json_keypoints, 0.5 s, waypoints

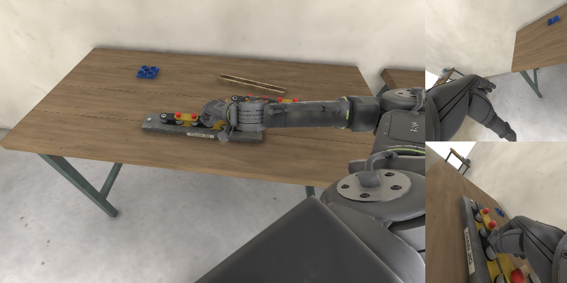R 511 -279 47, 35 6 -93, 92 16 36, 0, tips 29 55 86, 17 36 53, 5 34 53, -8 32 49, -19 32 46. L 476 401 301, 0 0 -100, -100 0 0, 81, tips 13 10 103, 18 -89 104, 3 -90 105, -11 -90 102, -24 -88 86. Base. Head -33 51. Camera 115 -40 523, 52 -34 -78, -54 -84 0
{"right": {"points": [469.1, -285.6, 159.0, 502.2, -280.2, 43.4, 520.6, -277.0, 50.5], "thumb": [28.9, 54.6, 85.9], "index": [17.3, 35.5, 53.3], "middle": [5.1, 34.4, 53.4], "ring": [-8.4, 31.9, 49.2], "little": [-18.6, 31.7, 46.1]}, "left": {"points": [475.9, 401.5, 421.3, 425.3, 401.4, 301.4, 525.9, 401.3, 301.2], "thumb": [12.6, 10.4, 103.3], "index": [17.7, -89.0, 104.3], "middle": [3.4, -89.5, 105.2], "ring": [-10.5, -90.1, 102.1], "little": [-23.7, -87.9, 85.7]}, "base": [0.0, 0.0, 0.000], "head": [-0.574, 0.895]}

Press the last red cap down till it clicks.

{"right": {"points": [437.1, -321.4, 174.0, 470.1, -315.5, 58.3, 488.5, -312.4, 65.5], "thumb": [29.0, 55.2, 86.1], "index": [17.3, 35.5, 53.2], "middle": [4.8, 33.5, 53.5], "ring": [-8.5, 31.9, 49.7], "little": [-18.1, 31.7, 46.8]}, "left": {"points": [475.3, 400.9, 422.2, 424.8, 400.9, 302.3, 525.4, 400.9, 302.1]}}
